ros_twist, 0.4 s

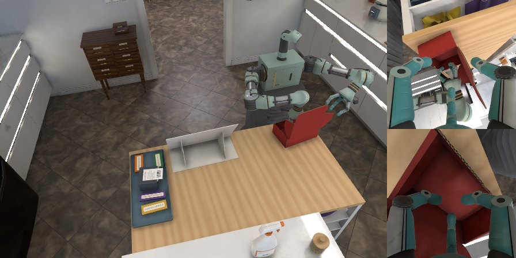R 484 -103 84, -1 -1 -100, -39 92 -1, 40, tips 0 -28 133, 24 14 132, -24 14 132. L 506 129 187, 15 -69 -70, 96 26 -5, 85, tips 0 50 146, 44 -26 147, -44 -25 146. Base. Camera 1558 -893 1370, -69 9 -72, 21 97 -8

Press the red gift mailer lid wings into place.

right_twist: {linear: {x: 0.008, y: 0.002, z: -0.171}, angular: {x: 0.00, y: 0.00, z: 0.00}}
right_gripper: {position: 0.040}
right_thumb: {thumb_x: 0.000, thumb_y: 0.000, thumb_z: 0.000}
right_index: {index_x: 0.000, index_y: 0.000, index_z: 0.000}
right_middle: {middle_x: 0.000, middle_y: 0.000, middle_z: 0.000}
left_twist: {linear: {x: 0.018, y: -0.080, z: -0.069}, angular: {x: -0.07, y: -0.11, z: -0.19}}
left_gripper: {position: 0.086}
left_thumb: {thumb_x: 0.000, thumb_y: 0.000, thumb_z: 0.000}
left_index: {index_x: 0.000, index_y: 0.000, index_z: 0.000}
left_middle: {middle_x: 0.000, middle_y: 0.000, middle_z: 0.000}
cmd_vel: {linear: {x: 0.000, y: 0.000}, angular: {z: 0.000}}
